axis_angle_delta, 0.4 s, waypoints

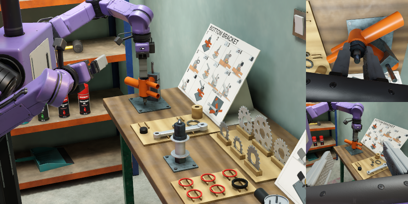R 362 -307 1215, 16 99 -7, 95 -13 29, 94. L 444 212 1012, 0 0 -100, -14 99 0, 27. Camera 696 -1582 1645, -11 92 -38, 99 11 -4

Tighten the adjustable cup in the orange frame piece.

right position: 0.0 0.1 0.0; rotation: -0.48 0.26 -0.84 0.1
left position: 0.2 0.1 0.0; rotation: 0.09 0.01 -1.00 0.2; gripper: 3.8
